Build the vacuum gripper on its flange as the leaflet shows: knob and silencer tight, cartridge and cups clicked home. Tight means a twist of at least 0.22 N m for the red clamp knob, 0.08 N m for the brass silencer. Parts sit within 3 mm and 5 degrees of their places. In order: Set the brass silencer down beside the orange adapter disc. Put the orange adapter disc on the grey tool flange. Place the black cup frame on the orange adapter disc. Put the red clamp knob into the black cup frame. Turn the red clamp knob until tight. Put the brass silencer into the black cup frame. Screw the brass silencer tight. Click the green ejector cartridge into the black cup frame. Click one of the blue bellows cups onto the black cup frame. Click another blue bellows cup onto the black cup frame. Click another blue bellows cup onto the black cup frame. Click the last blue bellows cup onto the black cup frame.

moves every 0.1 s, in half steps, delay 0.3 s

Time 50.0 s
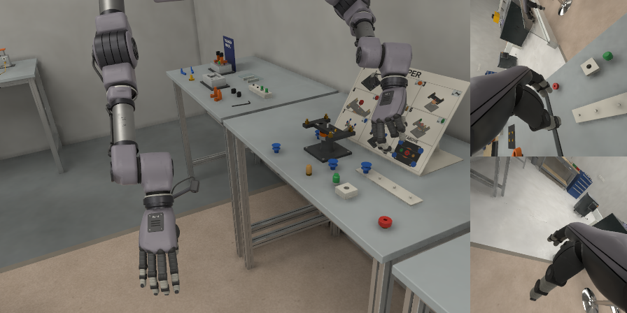C527 R453649409500600500504500400096t515488623i526605624m505606625r484606622l460602603e425546487 L595618473538591482568486572053t515487624i524419626m505419626r489460566l473462559e584550574

L468556427463434511500
L467570429467438515500
L471578438474446521500
L478580448488458532500
L486578460502468541500
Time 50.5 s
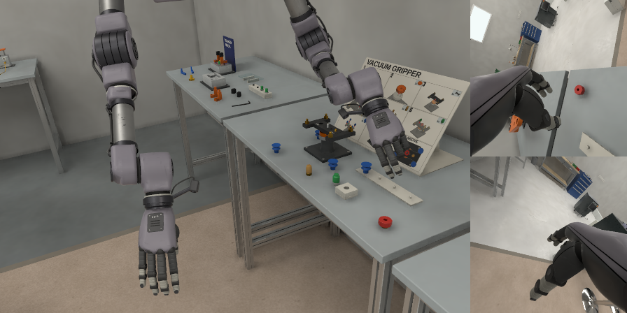C527 R453649409500600500504500400096t515488623i526605624m505606625r484606622l460602603e425546487 L587627454540590483514513598053t515487624i524419626m505419626r489460566l473462559e551571560

L500562476514480544500
L504550489520490543500
L505534496518498534500
L501520497513500523500
L500510500
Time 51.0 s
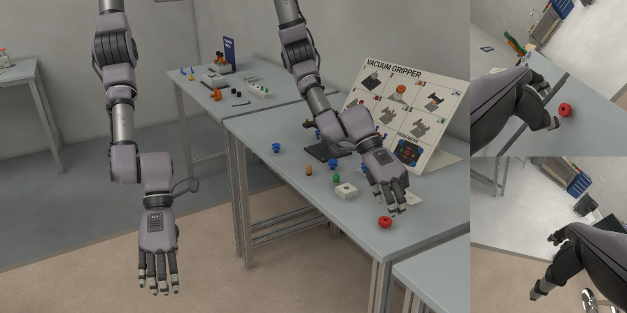C527 R453649409500600500504500400096t515488623i526605624m505606625r484606622l460602603e425546487 L583646444514599492479511597053t515487624i524419626m505419626r489460566l473462559e547571540

hold
hold
hold
hold
hold
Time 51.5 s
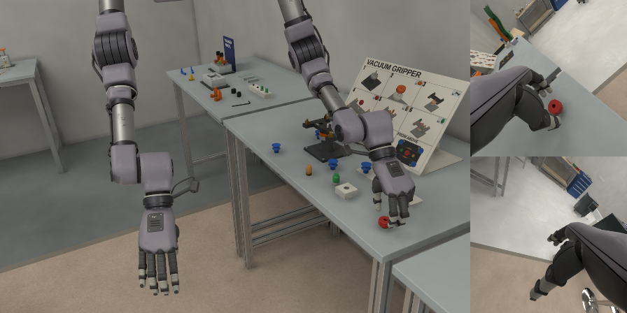C527 R453649409500600500504500400096t515488623i526605624m505606625r484606622l460602603e425546487 L582650444500600500478500598053t515487624i524419626m505419626r489460566l473462559e550569536

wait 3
L498500501
hold
L498500501
hold
hold
L500506500501500502500t500497500i500503500m500504500
L500512500t500493500i499507500m500507500
L500518500t500490500i499509500m500510500
L498518501500502500500t500489500i499510500m500510500
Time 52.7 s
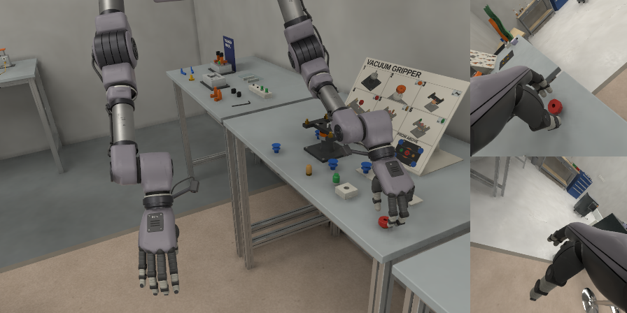C527 R453649409500600500504500400096t515488623i526605624m505606625r484606622l460602603e425546487 L582651444500600500478500598052t515487624i524420626m505420626r489460566l473462559e550569536

L498516501t500489500m500508500
L500510500t500497500i499507500m500506500
Li499506500m500505500
Lt501496499i500503499m500502499
Lt501489497i500503498m500503498r500500497l500500498
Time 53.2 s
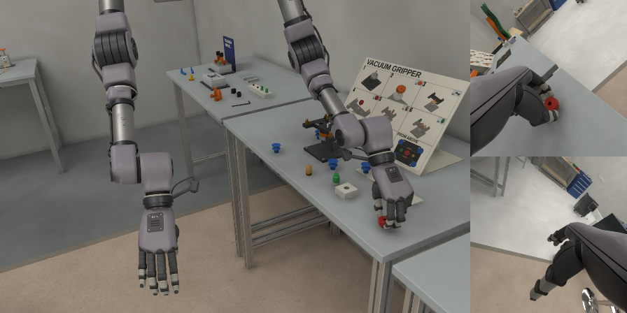C527 R453649409500600500504500400096t515488623i526605624m505606625r484606622l460602603e425546487 L582654444500600500479500598026t515474625i522432626m505433626r489460566l473462559e549568533

Lt501487497i500503498
Lt501491498i500503499r500500497l500500497
Li500505499m500504499r500500497
L500494500m500505499l500500498
L500486500r500500497l500500498
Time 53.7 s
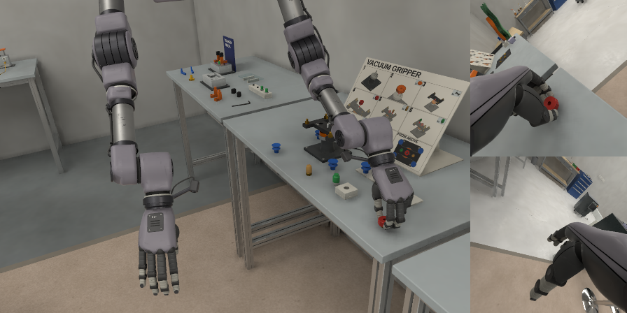C527 R453649409500600500504500400096t515488623i526605624m505606625r484606622l460602603e425546487 L582655444500600500479500598024t515473624i522433625m505434625r489460563l473462557e549568533

L500472500
L502460499t500491498r500499497l500499498
L502446499
L502440499r500499498l500499498
L499440498
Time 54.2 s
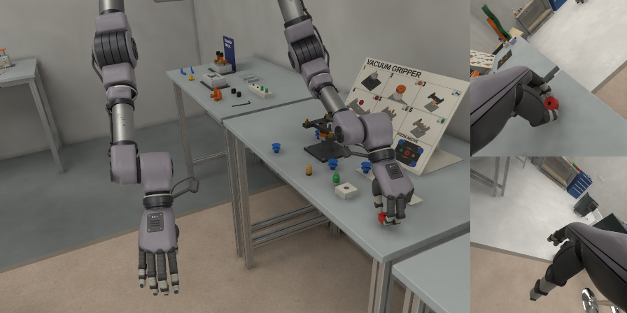C527 R453649409500600500504500400096t515488623i526605624m505606625r484606622l460602603e425546487 L582649444500600500479500598024t515473624i522434625m505434625r489460559l473462554e550569536

L499452498t501490498i500505499m500505498r500499499l500499498
L500466500t501492498r500499499
L502478499r500499499l500499499
Lm500504498r500499499
Lt501491498
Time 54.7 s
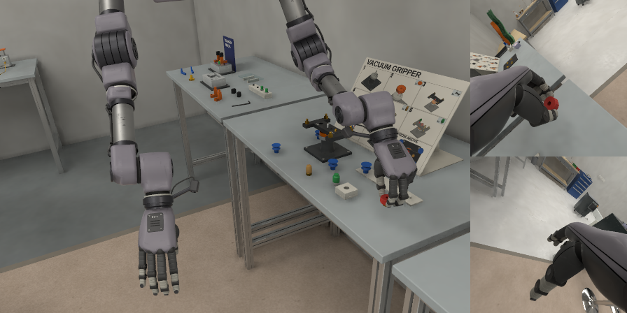C527 R453649409500600500504500400096t515488623i526605624m505606625r484606622l460602603e425546487 L582637444500600500479500598024t515473624i522434625m505434625r488458556l472461551e553569542

hold
hold
B496499503
B485496510
B470491520
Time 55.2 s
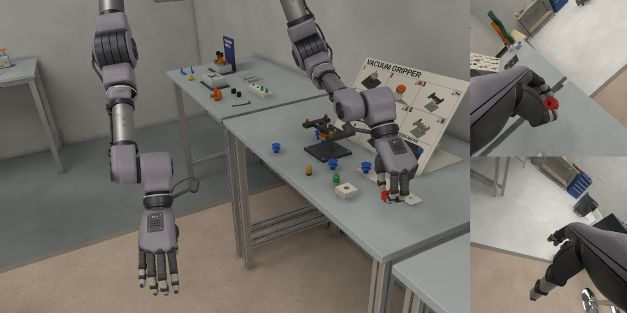C527 R453649409500600500504500400096t515488623i526605624m505606625r484606622l460602603e425546487 L582635444500600500479500598024t515473624i522434625m505434625r488457556l472460551e553569543

B456486530
B448483537
B445483539
B447484537
B457487530
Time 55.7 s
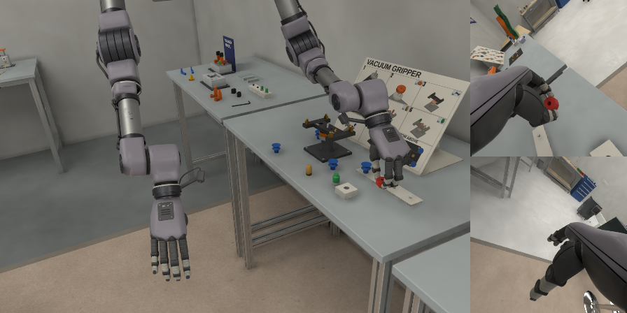C527 R458649421500600500511500401096t515488623i526605624m505606625r484606622l460602603e425546495 L585635464499600501473499596024t515473624i522434625m505434625r488457556l472460551e551569557

B470490521
B485495511
hold
hold
L501498497
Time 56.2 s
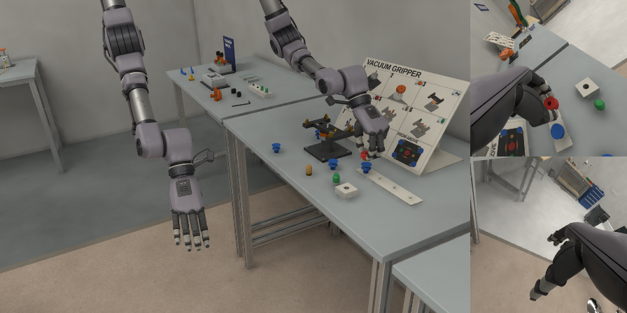C527 R465650443500600500522500402096t515488623i526605624m505606625r484606622l460602603e424546514 L586636499499600500462500593024t515473624i522434625m505434625r488457556l472460551e542569590

hold
hold
hold
L500492500
L499482503
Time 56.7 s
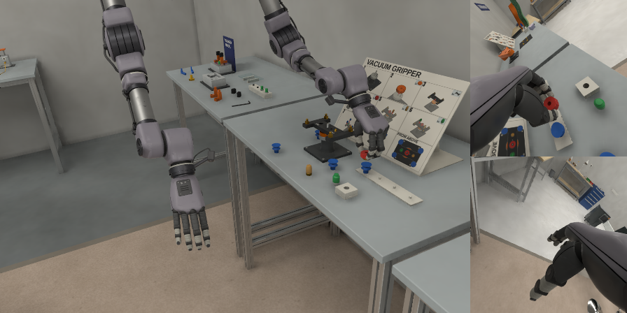C527 R466649442500600500522500402096t515488623i526605624m505606625r484606622l460602603e424546514 L587635499500600500462500593024t515473624i522434625m505434625r488457556l472460551e541569591

L499464507500494500500
L496452515500484500500
L490452531500468500500
L484464547500456500500t501489498
L479480563500440500500t501488497i500505499m500505499
L477492573500430500500t501487497i500506499
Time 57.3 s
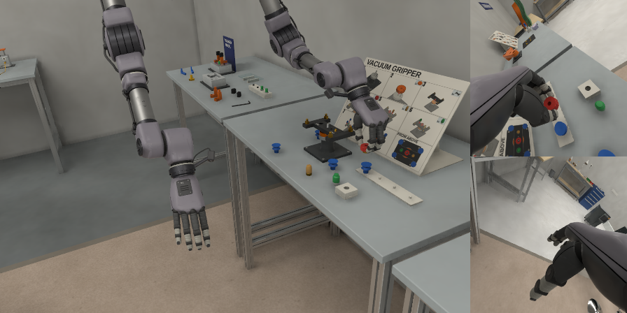C527 R466649442500600500522500402096t515488623i526605624m505606625r484606622l460602603e424546515 L586627501500600500455500590024t515473624i522434625m505434625r488457556l472460551e541570597

L475500578502424499500m500506498
L475502578503426501500
L475502578503424501500
L475502578502424499500
L474502581502422499500
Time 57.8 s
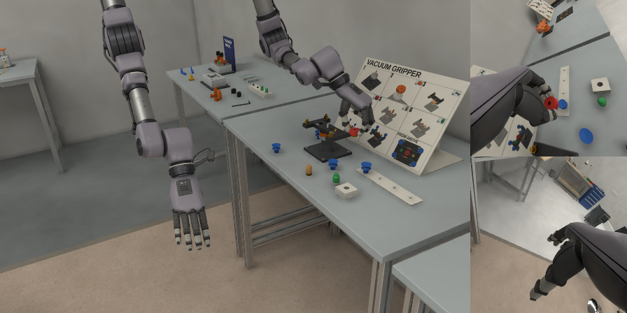C527 R466649442500600500522500402096t515488623i526605624m505606625r484606622l460602603e424546515 L581623516500600500418500557024t515472624i522434626m505434625r488457556l472460551e532572607

L473502579502424499500
L476502575502426499500
L477502573501430502500
L480502562503442501500
L485504549503454501500
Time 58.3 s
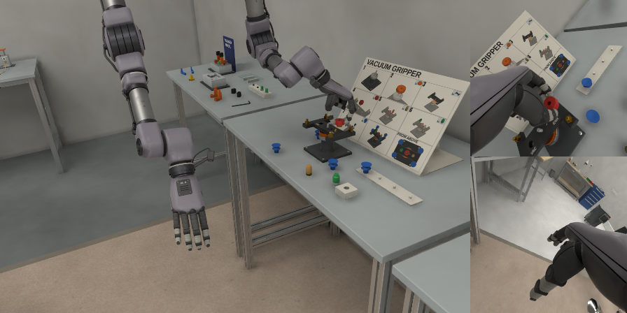C527 R466649442500600500522500402096t515488623i526605624m505606625r484606622l460602603e424546515 L575623537500600499400500493024t515472624i522434626m505434625r488457556l472460551e521573612

L490508527503472501500
L495510513501484502500
L498506505t500492498i500505498m500505498
hold
Li500505499
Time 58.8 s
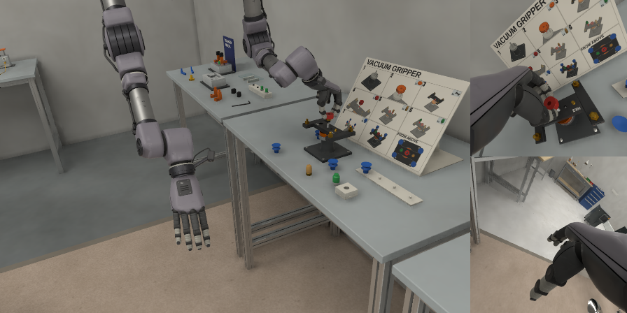C527 R466649442500600500522500402096t515488623i526605624m505606625r484606622l460602603e424546515 L571624551500600500415500448024t515472624i522434626m505434625r488457556l472460551e518573614

Lt501491498m500504499
hold
hold
hold
hold
